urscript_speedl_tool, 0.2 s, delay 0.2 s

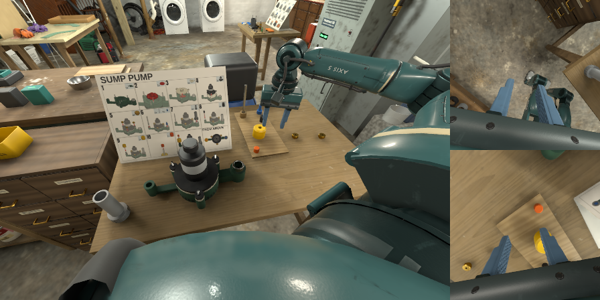R 163 345 448, -1 100 -1, -98 0 20, 48. L -495 219 -15, 0 100 0, 67 0 74, 36. Base. Head -31 47. Camera 484, 0 73 68, 100 0 0

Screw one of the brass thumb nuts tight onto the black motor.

speedl(in_tool([-0.158, -0.175, 0.072, 0.03, 0.02, 0.00]), a=5) # right
rq_move(145) # right
speedl(in_tool([0.000, 0.000, 0.000, 0.00, 0.00, 0.00]), a=5) # left
rq_move(171) # left
set_base([0.000, 0.000, 0.00])
set_head([0.00, 0.00])
